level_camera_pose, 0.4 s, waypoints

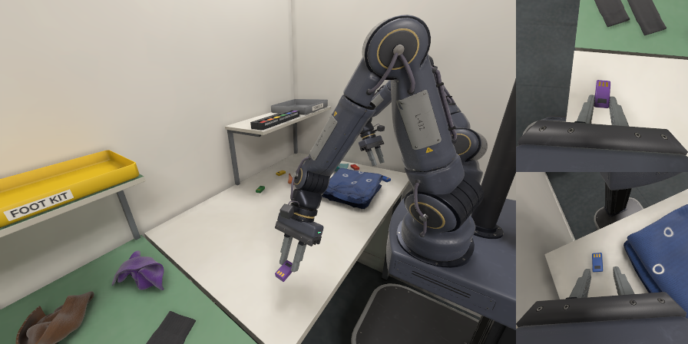R 540 475 1066, 22 86 -46, -90 0 -44, 41. L 37 467 459, -32 89 -33, -72 -1 69, 27. Base. Camera 563, -4 41 91, 100 9 0
R635619517522586454410500456041 L509617365468589467428499569027 B500500500

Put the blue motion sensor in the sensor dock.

R637624521523582448409500459045 L511613372478593470420500560000
